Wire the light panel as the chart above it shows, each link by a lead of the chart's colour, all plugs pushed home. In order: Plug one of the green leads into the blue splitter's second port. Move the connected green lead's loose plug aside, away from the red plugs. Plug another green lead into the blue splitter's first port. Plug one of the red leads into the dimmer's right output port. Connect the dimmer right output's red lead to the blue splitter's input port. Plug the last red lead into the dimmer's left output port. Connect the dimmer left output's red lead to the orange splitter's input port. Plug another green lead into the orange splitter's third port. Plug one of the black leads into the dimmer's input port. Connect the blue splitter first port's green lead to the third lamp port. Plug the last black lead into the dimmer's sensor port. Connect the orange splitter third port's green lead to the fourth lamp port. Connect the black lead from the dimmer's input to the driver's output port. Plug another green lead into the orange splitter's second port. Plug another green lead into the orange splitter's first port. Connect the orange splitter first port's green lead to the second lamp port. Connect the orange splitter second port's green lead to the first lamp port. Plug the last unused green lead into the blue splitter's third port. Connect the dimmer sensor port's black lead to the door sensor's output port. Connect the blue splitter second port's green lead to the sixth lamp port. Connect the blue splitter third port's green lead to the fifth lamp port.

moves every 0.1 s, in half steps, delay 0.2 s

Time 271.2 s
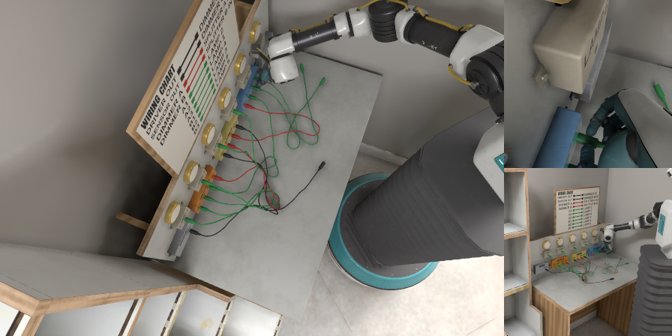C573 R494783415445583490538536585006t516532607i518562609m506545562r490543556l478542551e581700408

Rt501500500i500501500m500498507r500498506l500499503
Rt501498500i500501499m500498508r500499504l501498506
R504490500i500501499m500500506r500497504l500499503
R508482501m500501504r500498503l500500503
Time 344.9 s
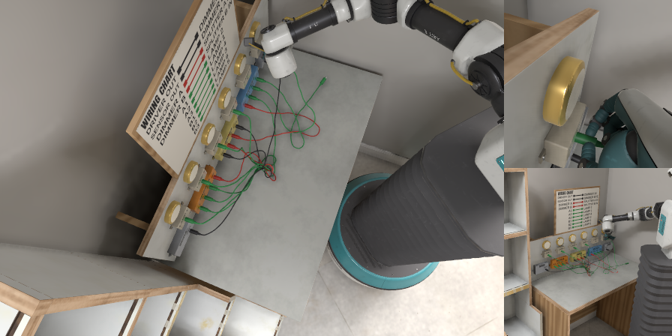C573 R500758429463589526539490591000t516536605i518557608m507545563r489543556l478542551e578687413

R496494498t502510495i502489494
R500494496t500499500i500499500
Rt500497500i500502500
Rt500495502i500504500
Rt500496500i499504500
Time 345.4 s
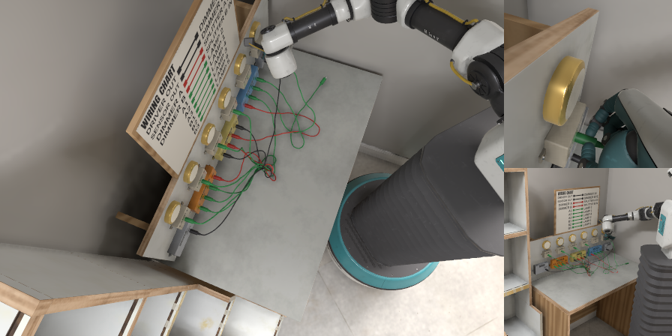C573 R500757429463589526539490591001t516535606i518557609m507545563r489543556l478542551e578686413

Rt500498500
Ri500503500m500499502r500499502l500499501
Rt501499500i500504499m500498506r500498504l501498503
R504490498i500503499m500498507r500499503l501498506
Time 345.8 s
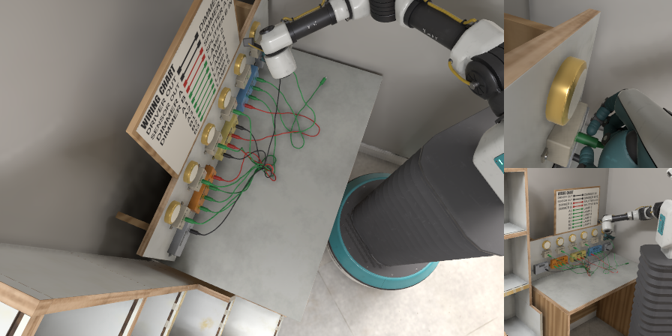C573 R500757428463589526539490592008t516531606i518562609m507545563r489543556l478542551e578686413

R504482496t502498500m500499507r500499506l500499504
R507472493m500500505l500500502
R515468489500502500500m500500504r500499505l500500502
R535470483498516498500
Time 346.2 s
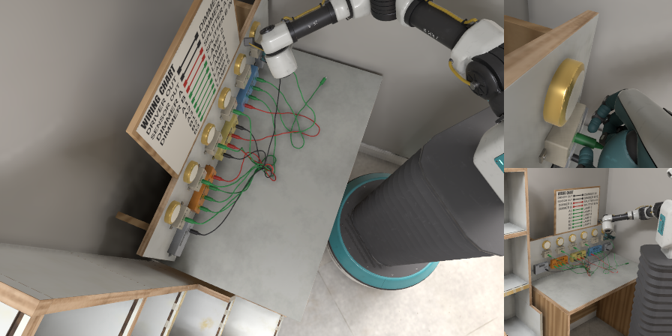C573 R500756428463589526539490592010t517530606i518565608m507543571r490541562l478540556e577683414

R554480479496532498500
R572498477490550501500r500500501l501500501
R580516478486560501500l501500501
R580530478482570504500
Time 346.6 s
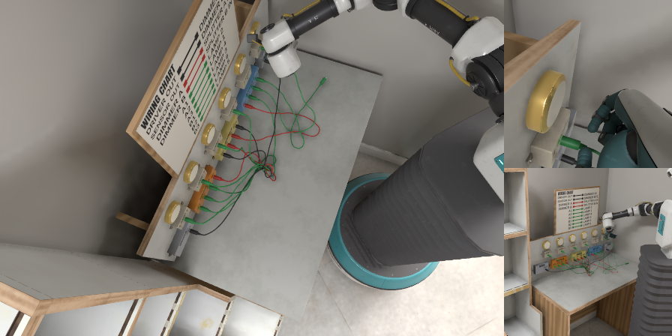C573 R507752425467590529550491586010t518529606i518565608m507543574r490540565l478540558e576677415

R578538478482574504500
R572542479484574504500l500499501
R571546481486574503500
R565550482488576503500
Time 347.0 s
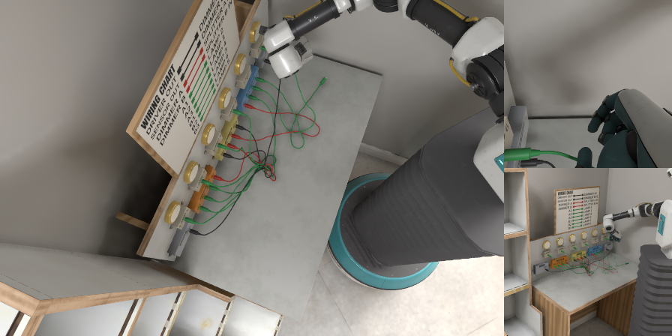C573 R522758422477592531582501557010t518529606i518565608m507543574r490540566l479540559e578682415

R563554482490576503500
R559558482490576503500
R557562483492574503500
R555568483494576503500
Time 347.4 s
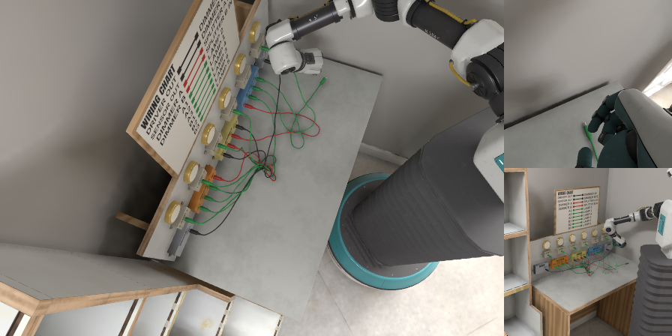C573 R534768419491594532599506512010t518529606i518565608m507543574r490540566l478539560e581690414

R553572483496574502500
R543572486498564504500
R533566489501554506500
R521556490501538508500
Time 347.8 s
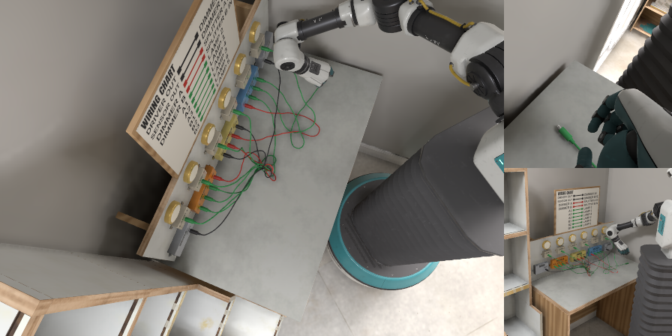C573 R545781416505595530593507464010t518529606i518565608m507543574r490540566l478539560e585698411

R511542493501526510500
R503524494501514508500
hold
hold
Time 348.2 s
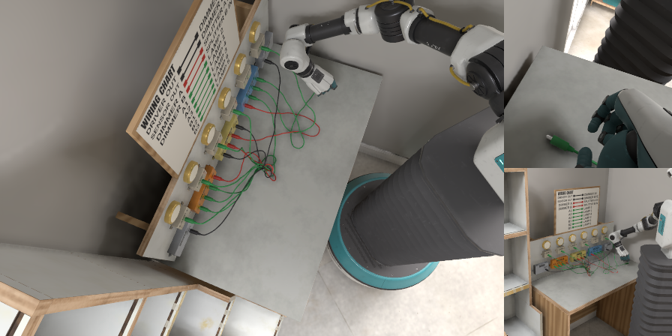C573 R549792415507595529581511443010t518529606i518565608m507543574r490540566l478539560e587703409

hold
hold
R505504510
R508514521500500498500
R511520529
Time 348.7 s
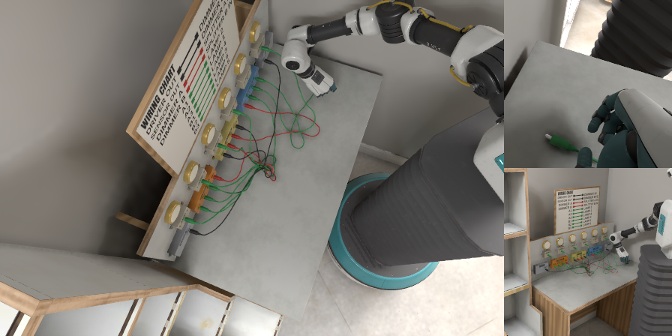C573 R549793415507595529581512442010t518529606i518565608m507543574r490540566l478539560e587703409

R510520525
R508520517500500500500
R505522506
R500520498
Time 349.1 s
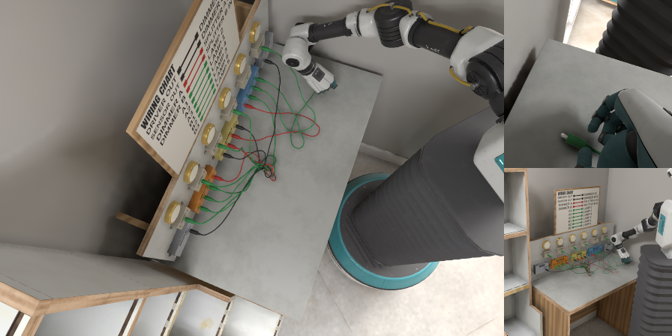C573 R550797420508596529581511442010t518529606i518565608m507543574r490540566l478539560e587706407

R500514498
R502508498
R502504498
hold
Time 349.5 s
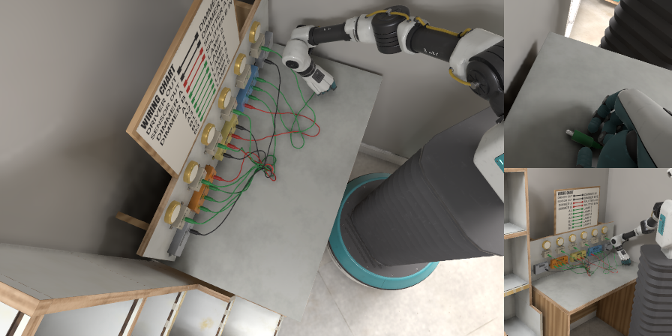C573 R550801420508596529580511442010t518529606i518565608m507543574r490540566l478539560e585708404

hold
hold
Rt500505501i500496501
hold
Rt500504500i500496500
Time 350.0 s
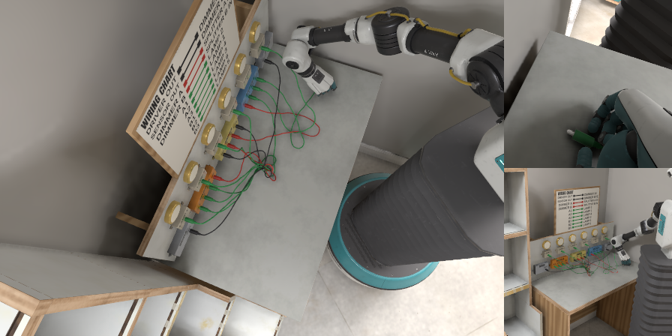C573 R551801420508596528581511442010t518529606i518565607m507543574r490540566l478539560e585709404

Ri501495500
Rt500501499
Rt500502500i501496501
Rt500499500i499500500
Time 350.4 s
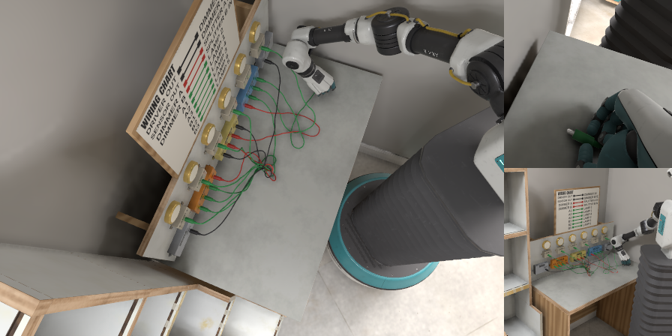C573 R550801420508596528581511442002t518534606i519559607m507543574r490540566l478539560e585709404

Rt500503498i500497498m500500498r500500498l501501498
Rt501507496i501494496m500500497r500500497
Rt501508496i501493496m500500497l501501497
Ri501493497m500500497r500500497
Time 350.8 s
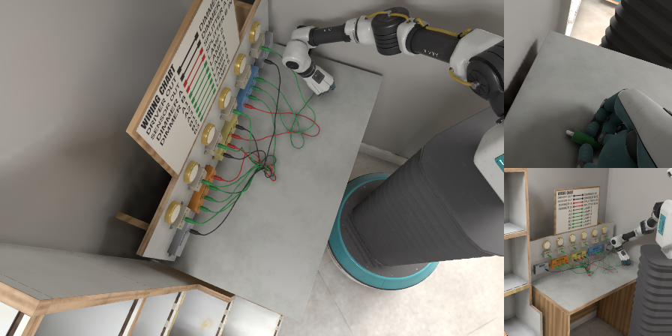C573 R551801420508596529581511442001t518534606i519557607m507543573r490540565l479539559e585709404

Rt500504499i500496499m500500497r500500497l501500498
Rt500502499m500500497l500500498
Rm500500497r500500497l500500498
Rt500503499m500500497l500500498
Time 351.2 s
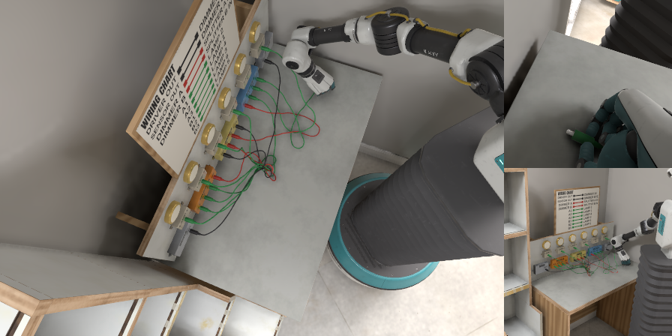C573 R550801420508596529580511442000t518535606i519557607m507543569r490540561l479540556e585709404

Rm500500497r500501497l500501498
R500494498i501496498m500500497l500501498
R500488498t501505498i501495498m500501498r500501498l500501498
R500478498m500501498r500501498
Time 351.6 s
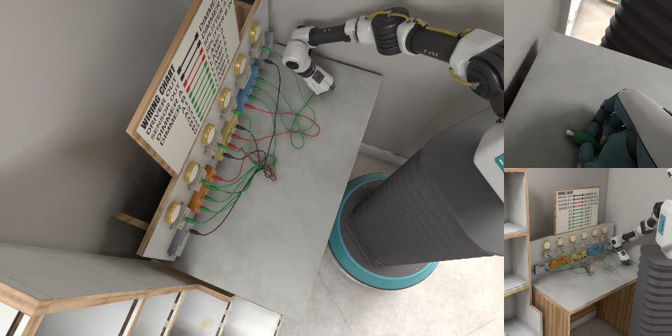C573 R551801420508596529580511442001t518535606i519557607m507543566r490540558l478541553e585709404

R502470498l500501499
R499458494500496498500
R495444486499488494500t500505498m500501499r500502499
R488428477501476490500
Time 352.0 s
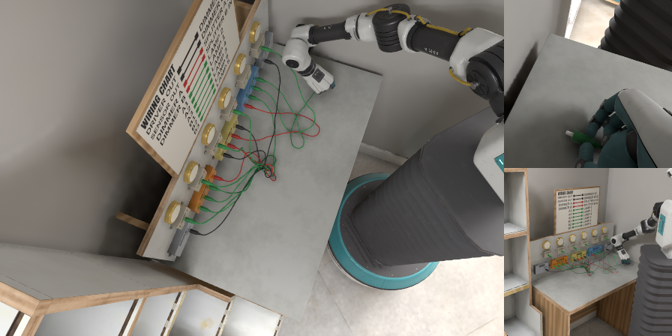C573 R550798420508596529581511442001t518535606i519556608m507544563r490542556l478542551e587706407

R485418469501462490500
R482416463501450490500t501506498i501494497
R480420460499442492500t501507497i501493496
R478430460499440494500t501508496i502492495
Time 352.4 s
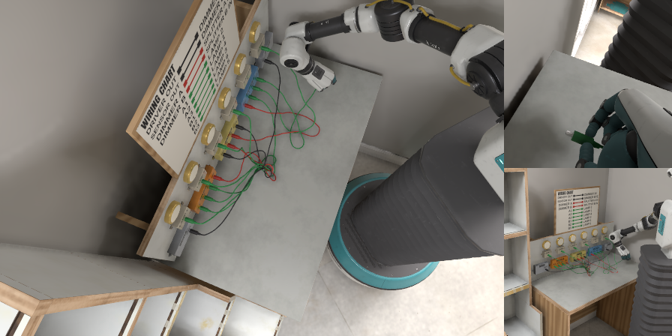C573 R548785416507595530590507457001t518535606i519556608m507545562r490543556l478542551e586698412

R476438460500440496500t501509496i502491495
R472448460498440500500t501510495i502490494
R466458459498440504500t501511495i501489493
R460468462497440508500
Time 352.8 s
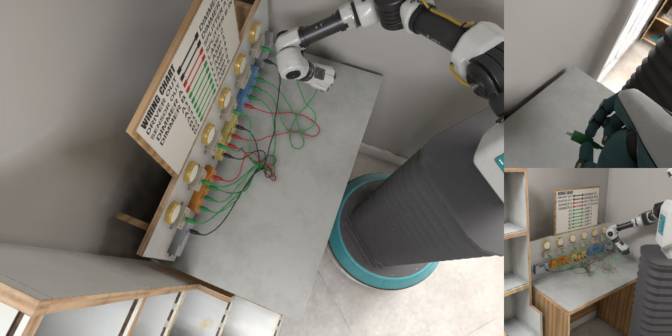C573 R544773409498595531600504494001t518535606i519557608m507545562r490543556l478542551e583693413

R456476460497440512500t501509496i502491495
R452482460495440513500t501508496i502492495
R450486459497440514500t500504498i501495497
R448484459497440514500
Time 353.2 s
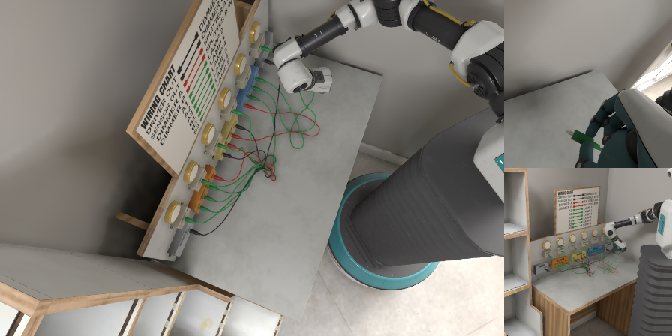C573 R535768402481595525594510533001t518535606i519557608m507545562r490543556l478542551e582691414

R446482459499440514500
R440476464501440512500
R431472470503440512500
R424470483507446511500
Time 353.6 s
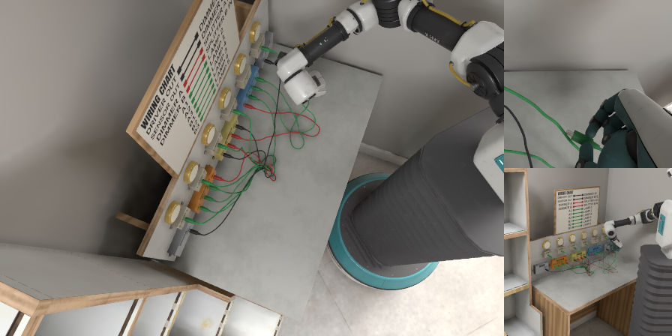C573 R525765395466593514574518565001t518535606i518557608m507545562r490543556l478542551e581692413

R422472499509456511500
R431478509509468509500t500506498i501494496
R445484513507478507500t501507497i502493495
R465490509t501508497i502492495
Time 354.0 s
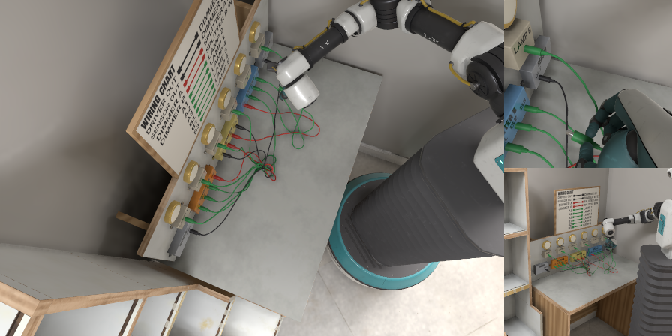C573 R511760392457590504547518586001t518535606i518557608m507545562r490543556l478542551e579692412

R482494504t500504498i501495497
hold
hold
hold
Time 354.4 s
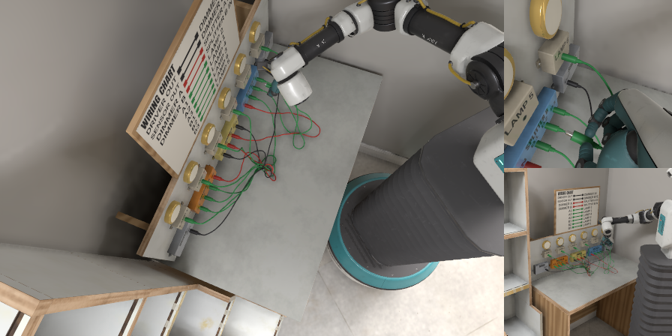C573 R504759394454589503540518590001t518534606i519556608m507545562r490543556l478542551e579693411

R488498503500498500500
R475498510
R465498513500496502500
R463496514
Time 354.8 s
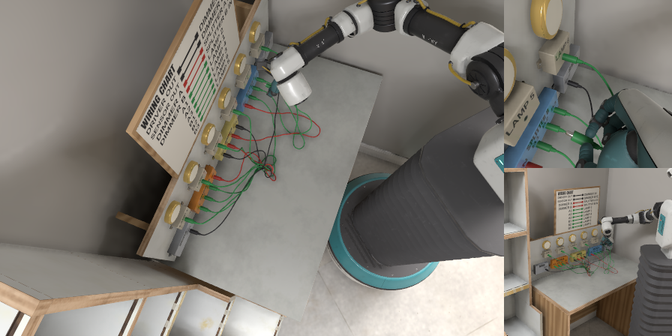C573 R503759395454589503540518590001t518534606i519556608m507545562r490543556l478542551e578693410

R463496514
R465496513502498500500
R473496509
R480496506
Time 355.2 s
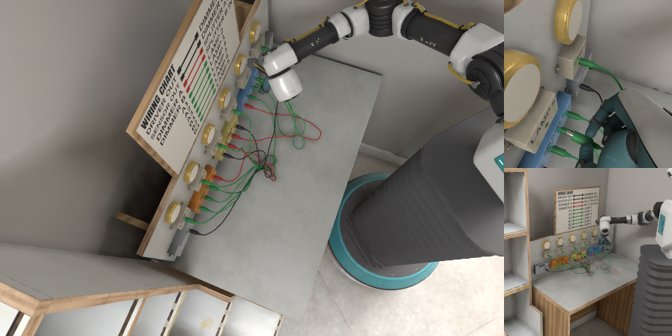C573 R496759398454589502539518591001t518534606i519556608m507545562r490543556l478542551e576696408

R486496503
R490496503
R494490501
R496482500
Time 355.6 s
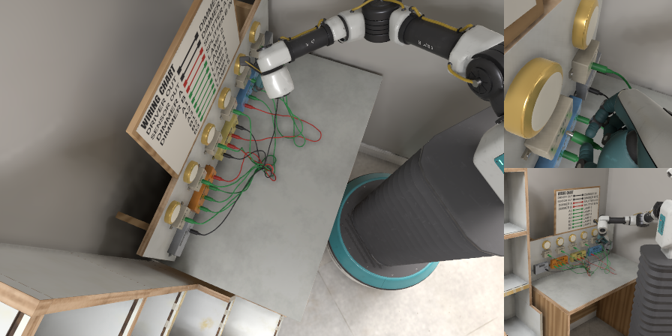C573 R492759399454589502538517591001t517534606i519556608m507545562r490543556l478542551e575698406

R496482500
R498488500t501506498i501494496
Rt502507497i502493495
Rt502508497i502492495
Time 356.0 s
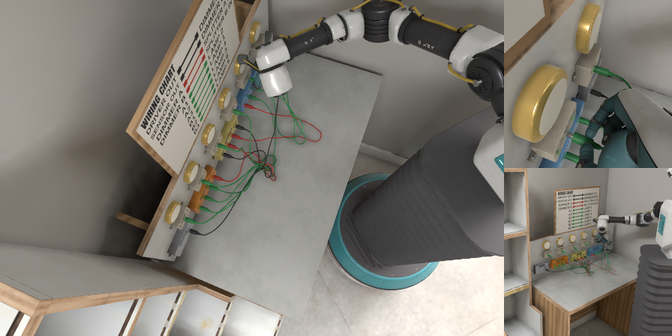C573 R491757399454589502538517591002t517534606i519556608m507545562r490543556l478542551e575697406

Rt502510496i502491495
R496496500t502516492i502486491m500500501r500500501
R492496501t503521487i503481486
R488496501t504522486i504480485
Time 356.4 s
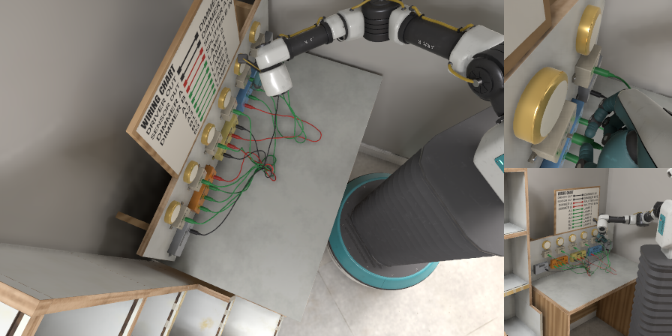C573 R491757400454589502538517591001t517535607i520556608m507545562r490543556l478542551e575697407

R486498501r499500500
R484498504
R482498506m500500499
R482498506
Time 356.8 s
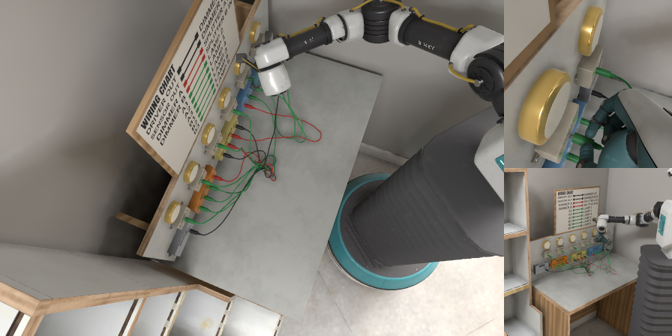C573 R490757400454589502538517591001t517535607i519557607m507545563r490543556l478542551e574698405

R484496506500500502500
hold
R492496503
hold
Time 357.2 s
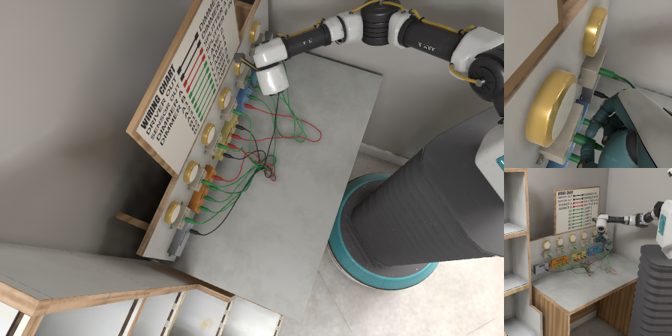C573 R489757400454589502538518591001t516535607i519557608m507545562r489543556l478542551e574698405

hold
R496496500t503512494i502489494
R500496498t501500500i500499500
Rt500498500i500502500
Rt500495501i500504500
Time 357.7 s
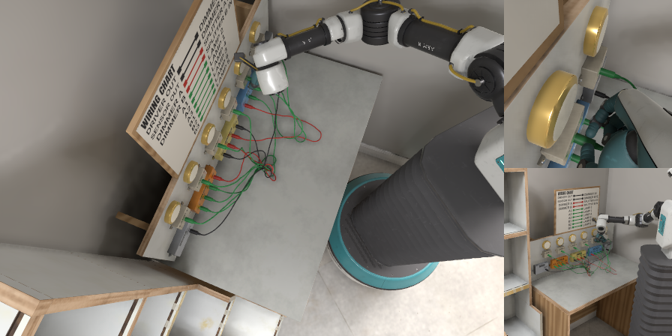C573 R489757400453588502538518591001t516535607i518557608m507545562r489543556l478542551e574698405

Rt500495500i500505500
Rt500497500i499504500m500500501
Rt501500500m500499505r500500502l500500503
Rt501499500i499503500m500499506r501497504l501498505
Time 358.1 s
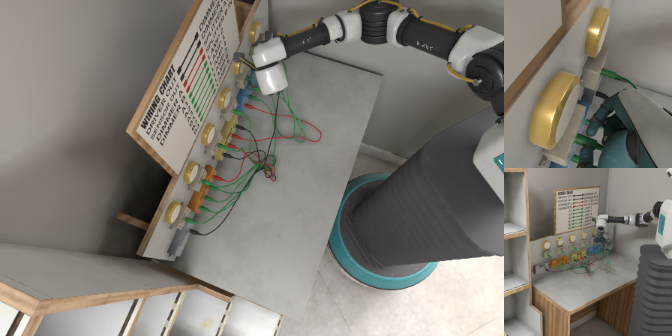C573 R488757401453588502538518591008t516530607i518561608m507545562r489543556l478542551e574698405

R504490498m500500506r500499504l501497504
R506484499m499500506r500498506l501498504
R512472499m499499505l500500502
R518466496m500499504r500499505l500500502
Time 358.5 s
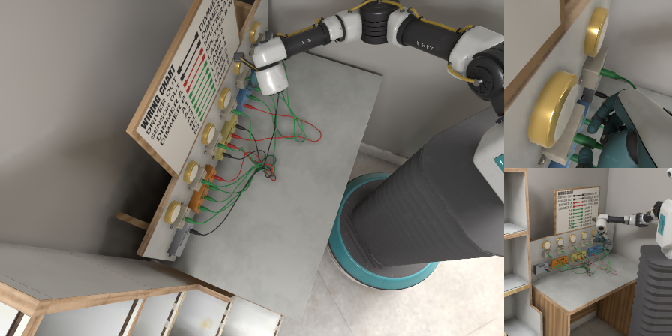C573 R489756400453588502538518591010t517529607i518564608m507544569r490541560l478540556e574697406

R529458483500496496500m500500502r500500502l500500502
R537452466499494492500r500500502
R541440442497488490500m500500501l501500501
R537430422495482492500l501500501
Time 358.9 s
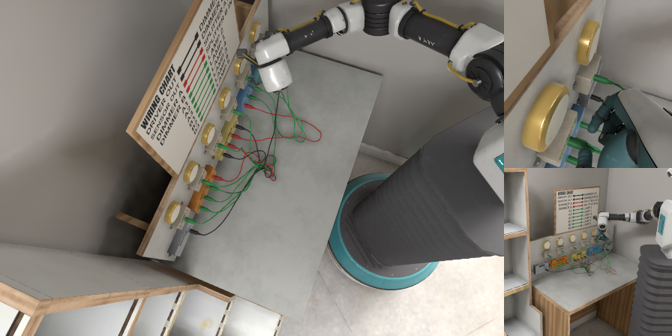C573 R493750399454589502537517591010t517529607i517565608m506543574r490540566l478539559e574689410

R529424409491474493500
R521422402487470495500
R513422400484468496500
R508420399480466498500
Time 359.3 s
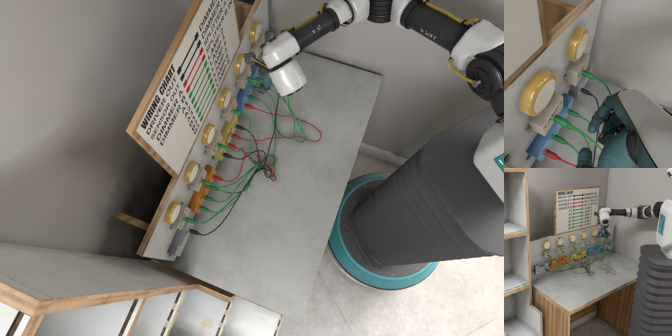C573 R499738385459591493526519595010t517529607i517565608m506543574r490540566l479539560e573682412

R503420401478466500500
R499418402476464502500
R495416404476462502500
R493412410476462504500
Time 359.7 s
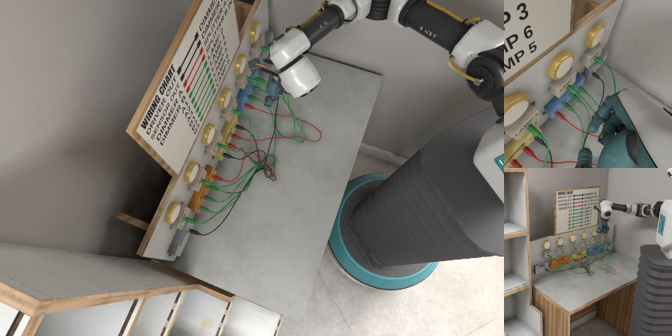C573 R501724366463589474506531595010t517529607i517565608m506543574r490540567l479539560e570681410

R489418425478466504500
R487426443482472504500
R487442465488482503500
R488454481492488503500
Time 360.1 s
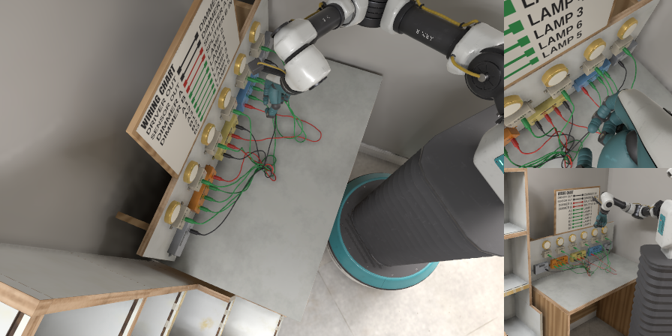C573 R499708350470583453484544588010t517529607i517565608m506543574r490540567l479539560e565684405

R493472493
hold
hold
hold
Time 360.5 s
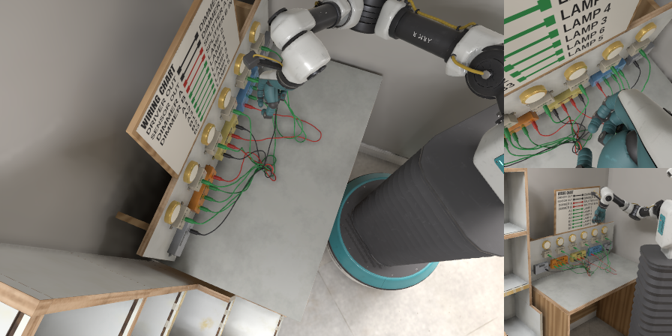C573 R498701347473581448477548585010t517529607i517565608m506543574r490540567l479539560e563684403

hold
hold
hold
hold
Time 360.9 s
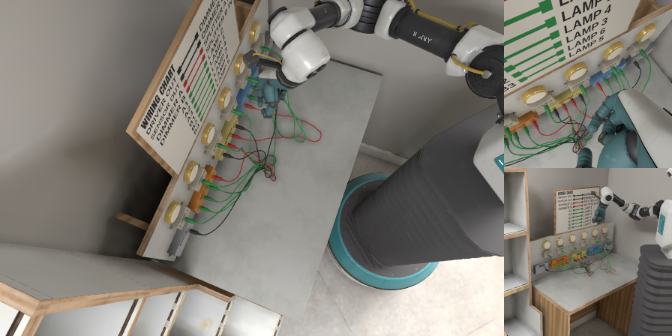C573 R498701347473581448477548585010t517529607i517565608m506543574r490540567l479539560e563684403

hold
hold
hold
hold
